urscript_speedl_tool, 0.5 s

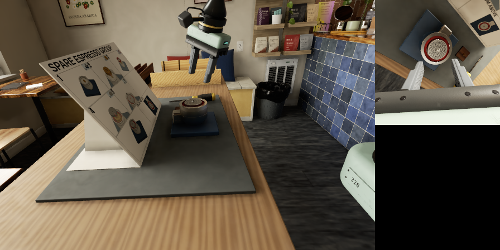R 26 139 580, -24 95 19, -67 -31 67, 50. Camera 1166, -3 46 89, 100 7 0

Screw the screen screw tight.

speedl(in_tool([0.001, 0.000, -0.002, 0.00, 0.00, 0.00]), a=5)
rq_move(138)
